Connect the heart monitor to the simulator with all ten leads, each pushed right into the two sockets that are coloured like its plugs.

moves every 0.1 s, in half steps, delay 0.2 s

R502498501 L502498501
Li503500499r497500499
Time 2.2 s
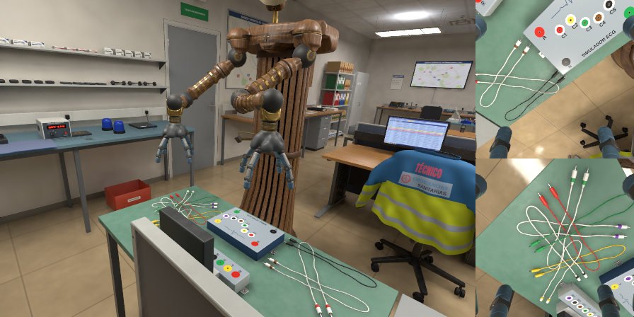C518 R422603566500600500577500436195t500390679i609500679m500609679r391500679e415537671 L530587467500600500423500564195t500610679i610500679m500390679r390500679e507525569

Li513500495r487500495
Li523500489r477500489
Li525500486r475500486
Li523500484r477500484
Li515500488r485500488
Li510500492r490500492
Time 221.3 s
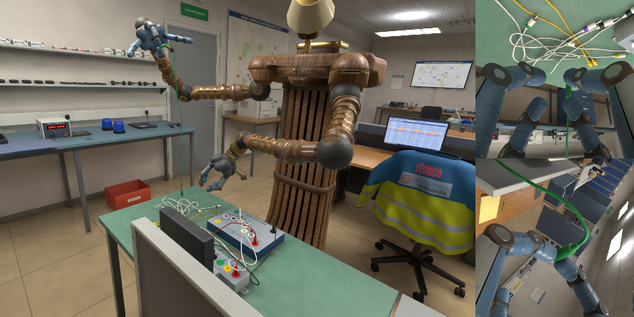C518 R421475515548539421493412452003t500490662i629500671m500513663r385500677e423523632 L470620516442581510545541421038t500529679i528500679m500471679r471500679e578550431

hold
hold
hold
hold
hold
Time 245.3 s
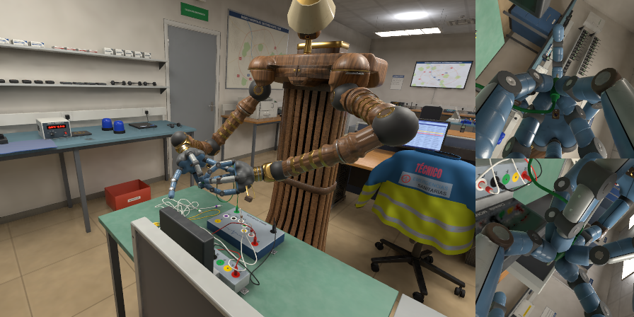C518 R471598466548540421493413452008t500487660i633499669m501514661r369500669e465602617 L476596470402516493502473404005t500514675i514499677m504489676r489502676e610526417

Rt500496501i511501490m500507502 Lt500487491i474501482m495524482r525499482
Rt500500501i509501492m500501501 Lt500491494i480501487m495519487r520499487
Rt500502500i509501492m500499500
R501498503i509501491 Lt500490494m495518488
Ri507501492r499500500 Lr520498487
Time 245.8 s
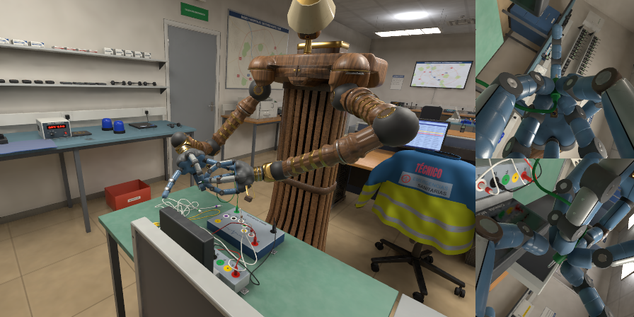C518 R471598466548539421493412452026t500478663i646499658m500523663r355500658e466602617 L476595470401516494502473404006t500515675i513499677m503489675r488502676e610526417

Ri506501493m500499500
R500498504
R498494508i505501494 Li479501486m497519488r521498487
R494490515
R486486526i502500498
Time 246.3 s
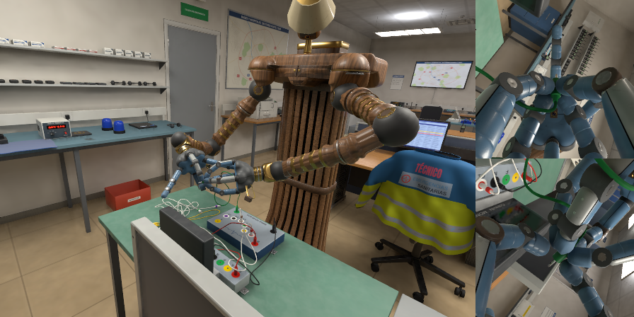C518 R471598467548539421493412452024t500478663i648500656m500522663r354500657e466603618 L476595469402516493502473404006t500515675i513499677m503489675r488502676e610526417

R479482539i501499499 L502500501501498498500
R476478544i500499500 L506504497507492495500
R476478548502500501500t500501499i499500501m500499499e489486528 L510506490513486493500
R480486558511498508500t500501500i500500499m500499500 L513510484519480490500
R490500569520496513500i501500499 L514512483522476489500
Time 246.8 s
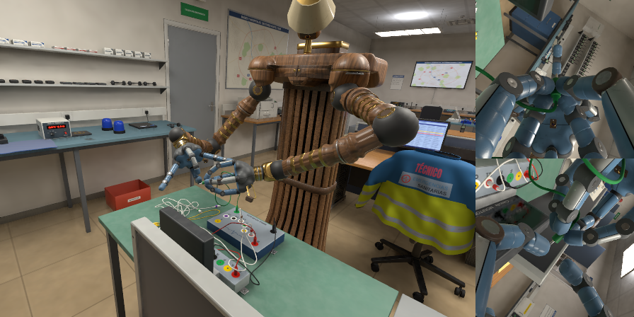C518 R465593477547540421493413452024t500478663i646500658m500522663r354500657e466602624 L477597468403520489507478403006t500515675i513500677m503489676r488502676e610526417

R505522575524496518500 L515512481523476487500t500489493i477500484m497520486r523498485
R517542578528494520500i502500498 L514512478523476487500t500486492i474500482m497523484r526498483
R525552575530494521500i503500497e484476542 L512512477523476487500t500484490i471500479m497526481r529498480e491492500
R529556573530494521500e483474539 L511512479523476487500t500483489i469500477m497528479r530498478
R530558571531494519500 L511512479523476487500
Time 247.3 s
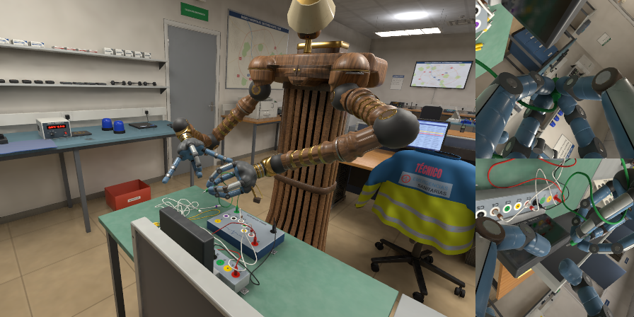C518 R466601497541563434508425434022t500479663i643500660m500521663r354500657e463596637 L481601462410534474527498404006t500515675i513499677m503489676r488502676e610527417

R530558571531494519500 L512514477524476486500
R530558571531494522500 L512512474524476486500t500486491i472501481m497525482r527498481
R532558572531494522500 L512512474523476487500t500483489i469501478m497528479r530498478
R532558572531496522500 L512512474523476487500
R530558571531496522500 L513512473523476487500t500486492i473501481m497524483r527498482
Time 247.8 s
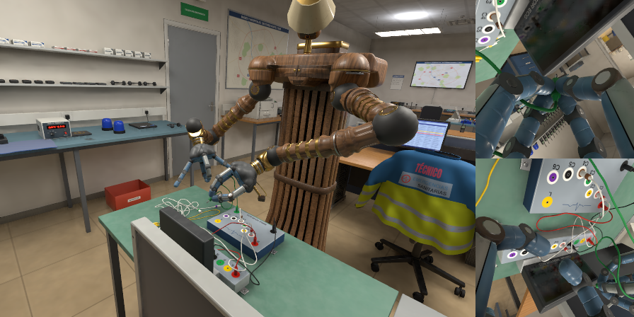C518 R473618517529584455523448418022t500479663i643500660m500521663r354500657e462592647 L484605455422552465548514413006t500515675i513499677m503490676r488502676e609525417

R530558571531494519500 L511512472522476485500t500484490i471500479m497527481r529498480e487480500
R531560569531494519500 L509514471522476485500t500483489i469501477m497528479r530498478e487482500
R529562568532496520500 L509514471523476487500e491484500
R529566564531496522500 L511514472523476487500t500486491i473501481m497525483r527498481
R526572553530494521500 L510512469523476487500t500485491i472501480m497525482r528498481
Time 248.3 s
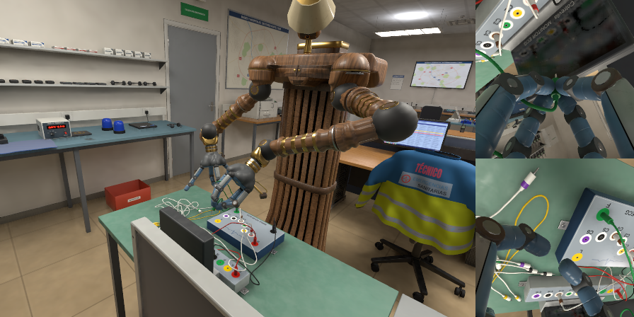C518 R480635537513597481533477408022t500479663i643500660m500521663r354500657e460587652 L487610447438568462568524431005t500515675i513499677m503490676r488502676e608522417

R520576538527494517500 L510514469526476487500t500484490i471500479m497527481r529498479
R513570523518498512500 L510516469526478487500t500483489i469500477m497528479r531498478
R505556512509500505500 L510520469523478487500
R503530506 L509520471523476487500t500486491i474501482m497524483r526498482
L508522473524476486500t500488493i476501484m497522485r524498484e486498501
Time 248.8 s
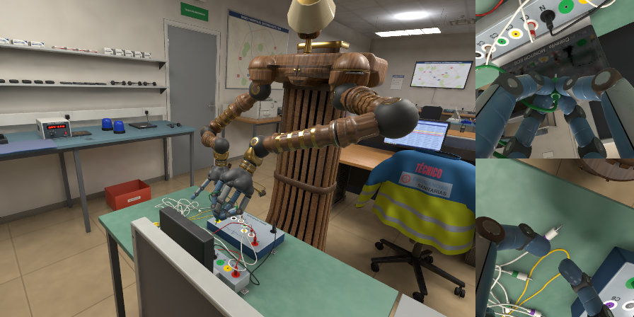C518 R484654546500600500537500407022t500479663i643500660m500521663r354500657e457587647 L490616438455583467584527454005t500515675i513499677m503490676r488502677e608520417

L505524473523476487500t500489494i478501486m497519487r521498486e483502502
L503528474523476487500e480508503
L504530475523476487500
L503532477523478487500
L503532479523478487500
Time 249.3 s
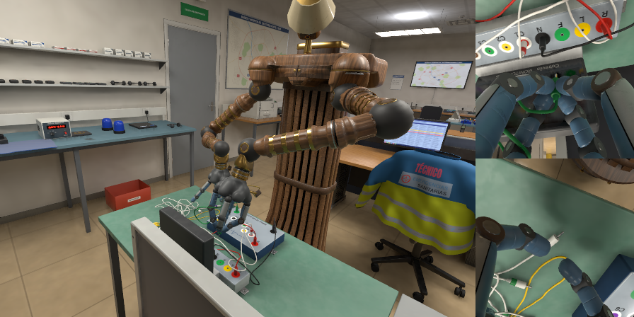C518 R484655547500600500537500407022t500479663i643500660m500521663r354500657e457588648 L491624431472594478595524481006t500515676i513500677m503490676r488502677e604522417

L502538483523478487500
L502550488516484491500
L503560490509490496500e484540509
L505558496e486534508
L503546499
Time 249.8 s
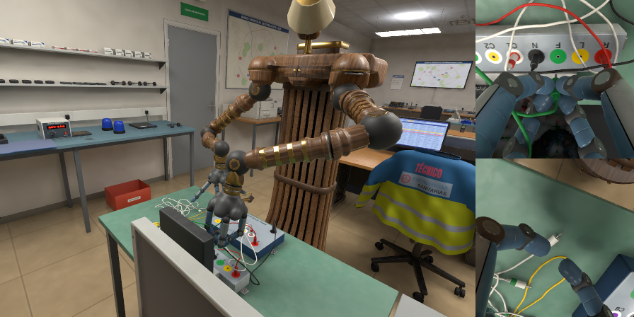C518 R484655547500600500537500407022t500479663i643500660m500521663r354500657e457587648 L492637427484598491599516500006t500515676i513500677m503490676r488502677e600531419

R502500501 L502524501
L504506502500500500500
hold
hold
hold
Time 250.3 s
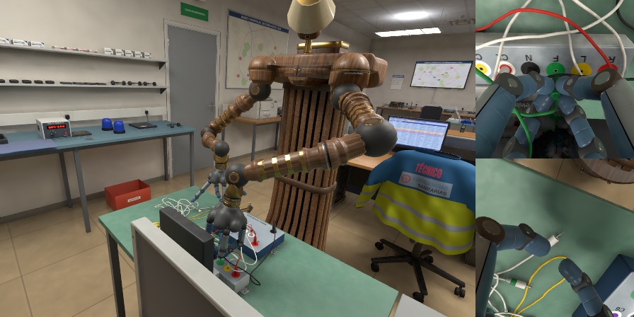C518 R484655547501600500537500407022t500479663i643500660m500521663r354500657e457587648 L492643427484598491599516501006t500515676i513500677m503490676r488502677e600535420

hold
R503514499501498503500 L500504504494500499500
R504530500 L499508506488498498500
R504540500 L499510506t500487492i476500484m497521486r524498484
R502538501 L501508503t500489493i477500485m497520487r522498486
R502530501 L502508501498500499500
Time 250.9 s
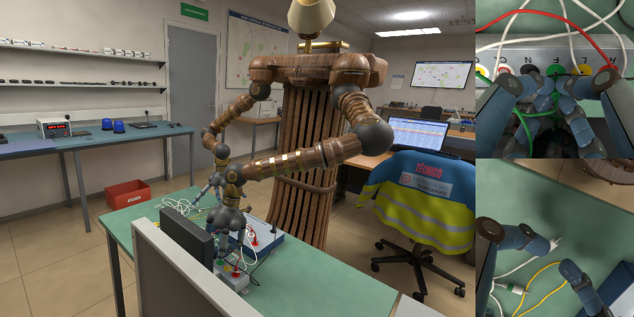C518 R484661546499600500538501408022t500479663i643500660m500521663r354500657e458588647 L492645427485598486599515501006t500515676i513500677m503490676r488502677e597535420

R502520501t500503500i503500497m500497500 L502508501
R502510501t500505500m500495500 L502510501
Rt500505500m500495500 L502514501t500488492i476501484m497521485r524498484
Rt500505500i503500497m500495500 L502518501t500485491i473501481m497524483r527498481
Rt500505500m500495500 L502520501t500483489i470501478m497527480r530498478
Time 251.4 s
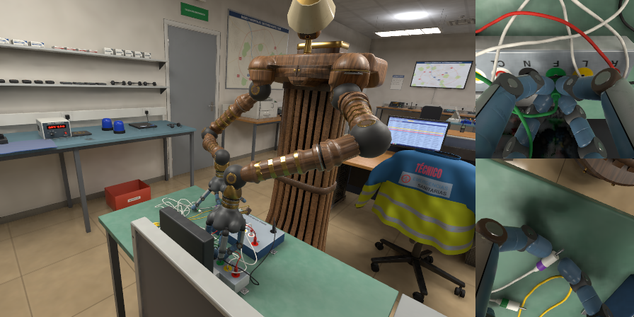C518 R484666546499600500538500408014t500484663i643500660m500517663r354500657e459589647 L492647427486598485599515501006t500515676i513499677m503489676r488502677e596537421

Rt500505500m500495500 L504520502t500482489i469501477m497529479r531498477e491508504
Rt500503500m500498500 L504524502
Rt500505495i502500498m500491493r502500502
Rt500510490i499500501m500482484r505500505
Rt500515486i495500504m500476478r509500508
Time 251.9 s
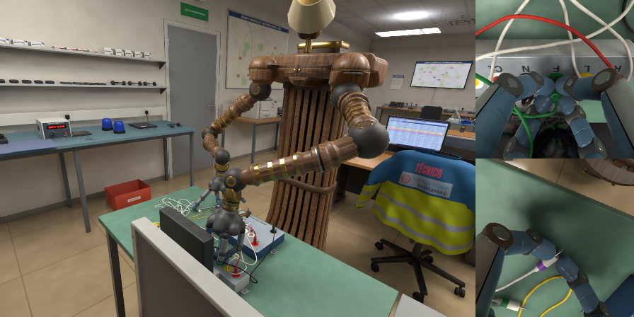C518 R484666547499600500538500408006t500488664i642500661m500514664r354500658e459589647 L492649428485598485599515501005t500515675i513499677m503490676r488502676e596537421

Rt500514488i493500506m500478480r509500507
Ri492500506r508500506
Ri493500505m500478482r508500506
Ri495500503r508500505
Ri498500501r508500505
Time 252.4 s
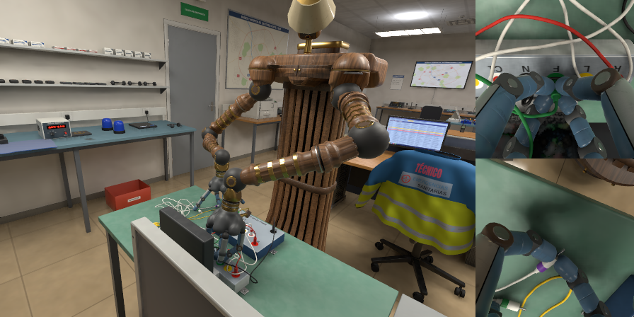C518 R484666547499600500538500408004t500489662i631500670m500512662r365500666e459589647 L492649428486598485599515501005t500515675i513499677m503490676r488502676e596537421

Rr508500505
Rr508500505
hold
Rr508500505
hold
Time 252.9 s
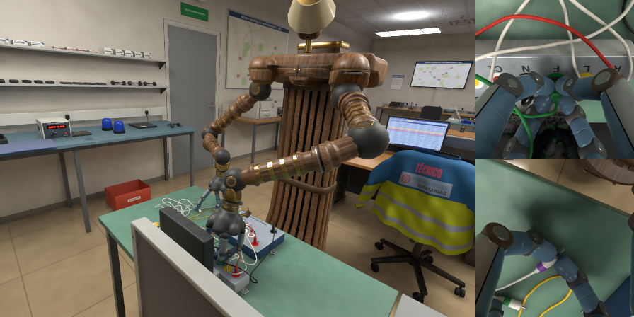C518 R484666546499600500538500408004t500489662i624500674m500512662r369500669e459589647 L492649428486598485599515501005t500515675i513499677m503490676r488502676e596537421

hold
R502480501r508500505 L502514501t500484490i472501480m497526481r528498480
R500456500 L502512501t500493496i485501490m497513491r515498490
R496434495505504496500r506500503 L502510501t500503501i502501499m497496500r497498499
R491420491507510495500 L502508501t500508503i510501502m497488503r490498502
